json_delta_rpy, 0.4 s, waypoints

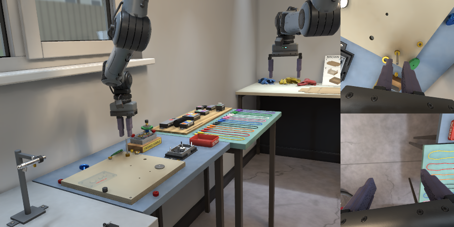R 508 -95 1099, 0 0 -100, 0 100 0, 94. L 174 463 914, -1 0 -100, -21 98 0, 22. Base. Camera -828 -188 1239, 89 40 -21, 40 -91 -6

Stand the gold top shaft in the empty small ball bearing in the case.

{"left": {"position": {"x": -0.1, "y": 0.0, "z": -39.6}}, "base": {"forward": 0.0, "left": -0.1, "turn_left": 0.0}}
